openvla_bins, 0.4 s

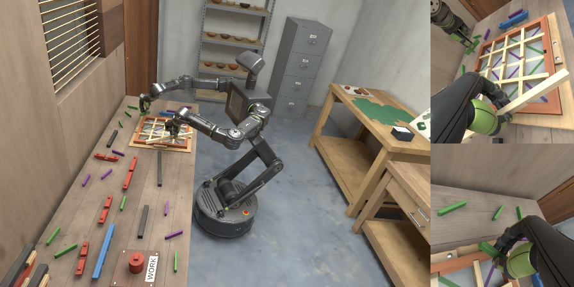R -464 -206 1822, -14 82 55, -75 -45 49, 6, tips 15 35 124, 24 56 125, 7 55 126, -10 42 56, -22 42 51. L -240 -46 1619, -15 83 54, 51 53 -68, 8, tips 15 -34 124, 24 -57 126, 7 -57 126, -10 -43 56, -21 -41 51. Base. Camera 984, 14 -83 -54

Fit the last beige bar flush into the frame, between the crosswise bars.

128 128 128 128 128 128 0 128 128 128 128 128 128 128 128 128 128 128 128 128 128 128 105 88 183 119 171 158 0 128 128 128 128 128 128 128 128 128 128 128 128 128 128 128 128 128 128
